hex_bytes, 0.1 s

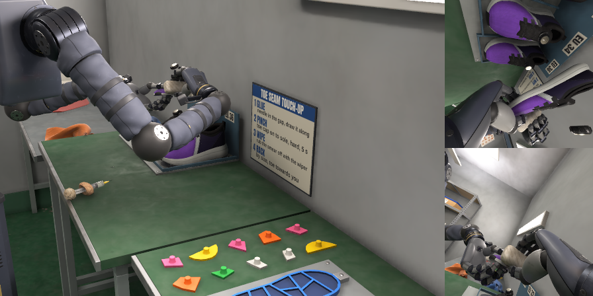R -146 367 1587, -55 43 71, -15 -89 43, 32, tips 16 22 124, 20 69 126, 4 68 126, -12 68 121, -28 64 110. L -180 393 1610, 89 -36 -27, -32 -93 19, 17, tips 15 -31 123, 21 -64 125, 5 -63 124, -13 -59 121, -28 -62 109. Base. Camera 1504, 0 34 94, 100 0 0

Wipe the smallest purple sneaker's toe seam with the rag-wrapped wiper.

8647F17FD800800800D33800800800800800800800800800800800800800800800800800800800800800FA4800800800800800800800800800800800800800800800800800800
